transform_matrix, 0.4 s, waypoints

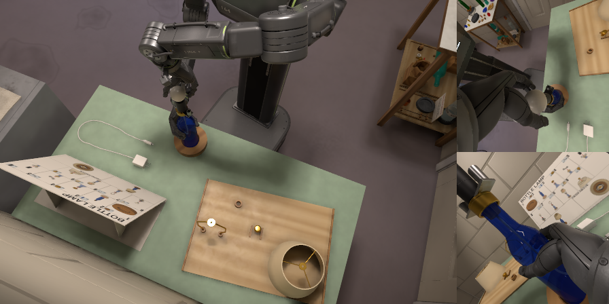R 435 -1 133, 24 97 -3, 97 -24 1, 46, tips 12 8 105, 18 66 105, 4 66 105, -10 68 102, -23 73 92. L 433 -20 335, 34 -21 -92, 75 -52 40, 59, tips 13 -3 105, 20 -75 105, 6 -75 105, -8 -34 53, -18 -33 49. Base. Camera 789 371 1126, -33 -20 -92, -56 83 2
right matrix: 0.002 0.971 0.241 0.435 0.035 -0.241 0.970 -0.001 0.999 0.006 -0.035 0.133; gripper: 0.046; thumb: 0.012 0.008 0.105; index: 0.018 0.066 0.105; middle: 0.004 0.066 0.105; ring: -0.010 0.068 0.102; little: -0.023 0.073 0.092
left matrix: 0.564 0.754 0.338 0.433 0.826 -0.524 -0.210 -0.020 0.019 0.397 -0.917 0.335; gripper: 0.059; thumb: 0.013 -0.003 0.105; index: 0.020 -0.075 0.105; middle: 0.006 -0.075 0.105; ring: -0.008 -0.034 0.053; little: -0.018 -0.033 0.049
base: 0.000 0.000 0.000

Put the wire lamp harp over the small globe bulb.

right matrix: 0.003 0.973 0.229 0.435 0.035 -0.229 0.973 -0.002 0.999 0.005 -0.035 0.132; gripper: 0.031; thumb: 0.011 0.037 0.101; index: 0.018 0.050 0.103; middle: 0.003 0.056 0.102; ring: -0.009 0.060 0.101; little: -0.022 0.072 0.092
left matrix: 0.467 0.811 0.353 0.428 0.884 -0.438 -0.166 0.000 0.020 0.389 -0.921 0.367; gripper: 0.048; thumb: 0.013 -0.009 0.105; index: 0.020 -0.069 0.105; middle: 0.006 -0.069 0.105; ring: -0.008 -0.034 0.054; little: -0.017 -0.033 0.049
